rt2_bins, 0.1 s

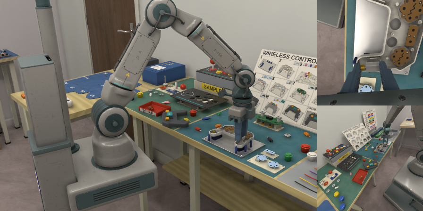R 499 -147 68, 0 0 -100, 91 41 0, 33. Base. Camera -228 -1049 649, 38 85 -37, 90 -43 -5

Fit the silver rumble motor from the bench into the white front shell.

0 128 128 126 128 128 128 209 128 128 128
